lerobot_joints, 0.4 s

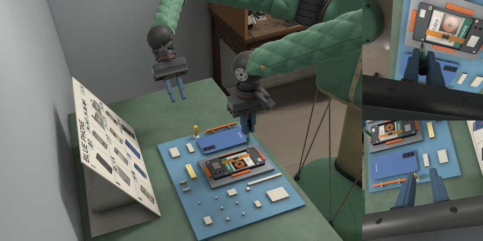R joints 108 59 -104 110 -58 48 -34, 765 -188 158, 19 68 -71, 96 -26 0, 24. L joints 132 25 -130 114 120 -60 143, 671 44 116, 0 0 -100, 97 -25 0, 12. Torso joints 540. Camera 1264 716 829, -39 -70 -60, -83 55 -10
{"right_j1.pos": 107.5, "right_j2.pos": 58.9, "right_j3.pos": -104.0, "right_j4.pos": 110.4, "right_j5.pos": -58.5, "right_j6.pos": 47.8, "right_j7.pos": -34.0, "right_grip.pos": 22, "left_j1.pos": 132.1, "left_j2.pos": 24.8, "left_j3.pos": -130.4, "left_j4.pos": 114.1, "left_j5.pos": 120.4, "left_j6.pos": -60.3, "left_j7.pos": 142.7, "left_grip.pos": 11, "t1.pos": 539.9}

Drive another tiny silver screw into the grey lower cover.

{"right_j1.pos": 107.6, "right_j2.pos": 58.9, "right_j3.pos": -103.9, "right_j4.pos": 110.3, "right_j5.pos": -58.4, "right_j6.pos": 47.9, "right_j7.pos": -34.0, "right_grip.pos": 22, "left_j1.pos": 126.6, "left_j2.pos": 28.4, "left_j3.pos": -123.5, "left_j4.pos": 114.0, "left_j5.pos": 115.3, "left_j6.pos": -66.3, "left_j7.pos": 99.2, "left_grip.pos": 0, "t1.pos": 538.6}
